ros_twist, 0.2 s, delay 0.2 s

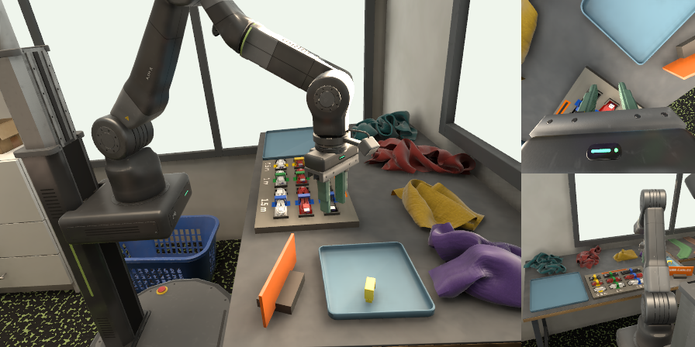R 585 -229 76, 0 1 -100, -72 -69 0, 39. Base. Camera 510 -841 433, -10 90 -41, 99 6 -11

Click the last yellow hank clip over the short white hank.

twist: {linear: {x: 0.039, y: -0.240, z: -0.004}, angular: {x: -0.01, y: -0.01, z: 0.51}}
gripper: {position: 0.039}
cmd_vel: {linear: {x: 0.000, y: 0.000}, angular: {z: 0.00}}
